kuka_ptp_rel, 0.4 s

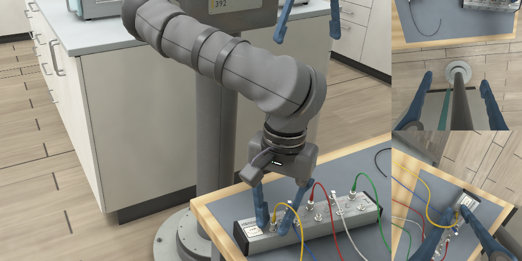R joints 88 24 -99 46 -114 98 47, 705 -270 56, 0 0 -100, -82 -57 0, 20. L joints 113 19 -92 106 -102 109 -142, 416 2 262, 0 0 -100, -24 -97 0, 124. Camera 1103 -607 546, -77 37 -52, 43 90 -1

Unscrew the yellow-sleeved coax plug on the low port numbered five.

R: PTP_REL {A1 0.00, A2 0.03, A3 -0.03, A4 0.05, A5 0.06, A6 -0.05, A7 -0.44}
R: GRIP(0.3)
